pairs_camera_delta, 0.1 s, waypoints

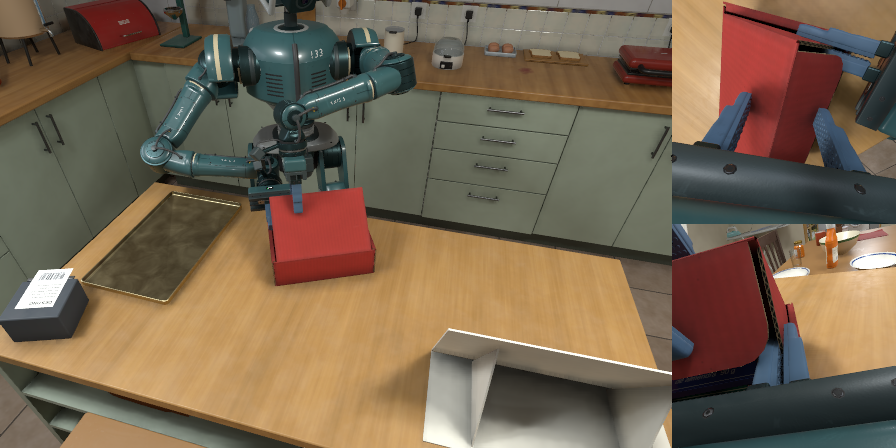R -155 0 1072, 17 73 -67, -99 11 -13, 2. L -95 -52 1047, 3 91 41, -18 -40 90, 63. Base. Camera 778, 0 -78 -63

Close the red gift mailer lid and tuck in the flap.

R: position x=+0 y=-1 z=+0 rotation rx=-0.8 ry=+0.1 rz=+0.3 grip=-2 | L: position x=+2 y=+9 z=-4 rotation rx=-0.2 ry=+0.0 rz=+0.1 grip=-1 | base forward=+0 left=+0 turn_left=+0.0
